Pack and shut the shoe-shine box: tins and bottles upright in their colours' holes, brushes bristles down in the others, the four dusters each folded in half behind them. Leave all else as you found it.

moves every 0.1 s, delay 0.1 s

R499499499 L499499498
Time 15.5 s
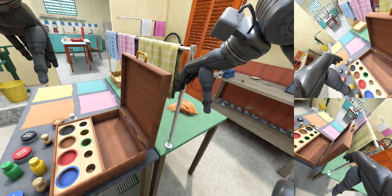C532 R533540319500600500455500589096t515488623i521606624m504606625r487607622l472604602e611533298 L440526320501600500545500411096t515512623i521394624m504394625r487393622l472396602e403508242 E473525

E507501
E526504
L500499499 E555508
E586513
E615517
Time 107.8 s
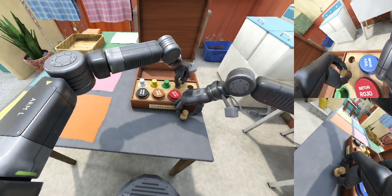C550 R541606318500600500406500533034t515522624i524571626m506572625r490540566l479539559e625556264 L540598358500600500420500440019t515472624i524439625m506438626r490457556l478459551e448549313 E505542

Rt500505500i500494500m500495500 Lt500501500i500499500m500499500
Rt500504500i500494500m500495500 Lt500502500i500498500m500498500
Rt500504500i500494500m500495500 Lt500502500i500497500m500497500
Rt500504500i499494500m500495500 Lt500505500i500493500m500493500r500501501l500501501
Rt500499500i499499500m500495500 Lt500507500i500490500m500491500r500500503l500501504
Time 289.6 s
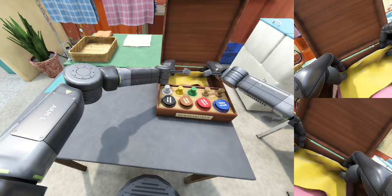C550 R582609386486589545511457589000t515537624i516555625m507543569r490541559l478540554e617570271 L538609391535586538489544411001t515464624i515438625m506456569r490458560l478459555e452558312 E505542

R498496496t500493500i499509500m500500502r500499505l500500502 L499496497m500501503r500500502
R499497496i499502500m499500502l501500502 Lm500500502r500500502l500500502
Ri500499500m499500502 L499498498
R499498498m500500502l501500502 Lr500500502
R499498499m500500502 Ll501500501
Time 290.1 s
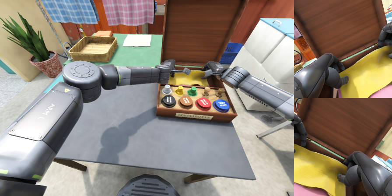C550 R582608385486588545511457589012t515528624i515566625m506544572r490540566l479539558e618569270 L539608390535586538489544411011t515472624i515434625m506457574r490458564l478460558e452557313 E505542

Lr500501501
Rl500500501
R499498499i500501500 L499498499t500501500i500499500r500501501l500501501
R499495499 L499496499
R499491499 L499492499
R499486499499500501500 L498486498499499500500
R499481499 L498481498498499501500
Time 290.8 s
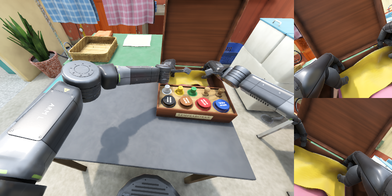C550 R582607385486589545511457589012t515528624i516567625m506544574r490540566l479539560e618569270 L539607390535586538489544411013t515473624i515433625m506457574r490460566l478461559e452556313 E505542

R498474497498499502500 L498475496497500501500l501500500
R497471493496499502500 L497471492496500501500e496477500
R495468486494499503500e506478497 L493467486494500501500e492471499
R492468479491499504500t500497500i499502500 L490467479491500502500t500503500i500498500
R488468475490499504500 L487469475490500502500
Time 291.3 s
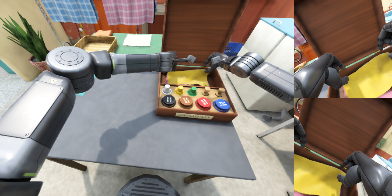C550 R581594382482590539512463592012t515528624i516567625m506544574r490540566l479539560e620560269 L537594386533589532489537408013t515473624i515433626m506457574r490460566l479461559e449545312 E505542

R482473473490498504500t500496500i500503500 L482474474490499502500i500497500
R474482475492499503500t500496500i500504500 L474483476492499502500t501503500i500496500
R468490478493499502500i500503500 L468491478493500501500i500497500e468486495
R467496481494500501500t500496500i500504500 L467496481494501501500t500505500i499496500
R470496483495500501500 L470497484495500501500t500503500i500498500
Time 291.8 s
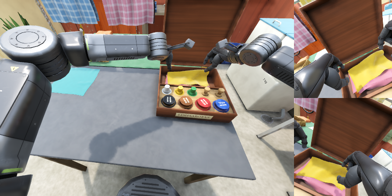C550 R570583369476594524512479597020t515523624i515571625m506544574r490540566l479539560e622554268 L526583374530594518489522403019t515477624i515429626m506457574r490460566l479461559e435533311 E505542

R476497486496500501500t500495500i500505500 L476497486496500501500t500505500i500495500
R482498489497500501500t500497500i499503500e496495505 L481498488496500500500t500502500i500498500
R486498491t500495500i499505500 L486498492497500500500t500505501i500495500
R490498494499499500500i500504500 L491499495
R495499497 L495499496t500503500
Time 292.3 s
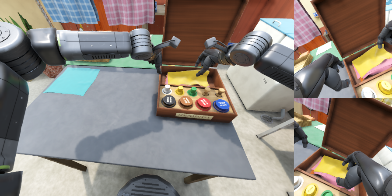C550 R558582362474595518512485598028t515517624i515577625m506544574r490540566l479539560e620552271 L514582367529595511488515402027t515483624i515424626m506457574r490460566l479461559e424531308 E505542

hold
hold
hold
L495500500t500502500i500498500
L490501500499501500500t500503500i500496500
L484502500
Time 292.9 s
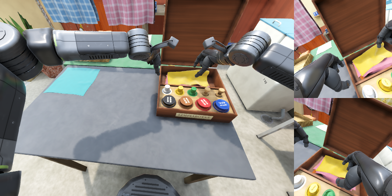C550 R557582361474595517512486598032t515515624i515580625m506544574r490540566l479539560e620552271 L513582366529595510488514402032t515486624i515421626m506457574r490460566l479461559e422531308 E505542

L479503500499501499500
L472504501499501498500e476503492
L465506502499502498500e472505490
L459507502499502498500e466507486
L455509502498502498500
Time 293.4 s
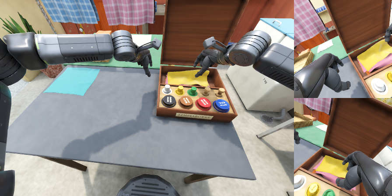C550 R557582361474595517512486598032t515515624i515580625m506544574r490540566l479539560e620552271 L500584367531595508486513402036t515488624i515418626m506457574r490460566l479461559e411533304 E505542

L452511503497503498500
L452516504497503499500
L454519505498503499500e474514484
L459522505498503499500e479513486
L464521505497503499500e485511489
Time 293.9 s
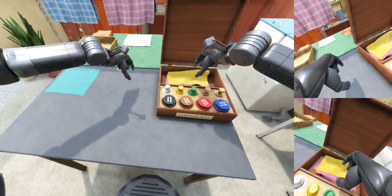C550 R557582361474595517512486598032t515515624i515580625m506544574r490540566l479539560e620552271 L476592369534594502481509402036t515488624i515418626m506457574r490460566l479461559e393540295 E505542

L469517504498503499500
L475514503499502499500
L480513502498502500500
L486507502
L491504501
